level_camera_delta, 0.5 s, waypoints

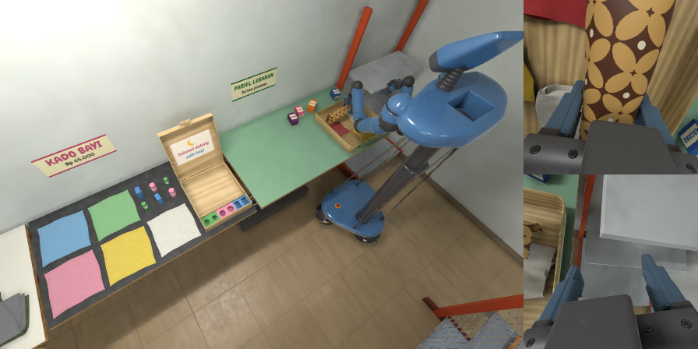R 1013 1238 1612, -19 77 61, 65 -37 66, 74. L 739 1373 1517, 0 100 1, -54 -1 84, 62. Base. Camera 2323, 4 84 54, 100 -5 0

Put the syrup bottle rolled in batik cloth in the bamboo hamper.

R500499500 L494513508495500497494 B500500500
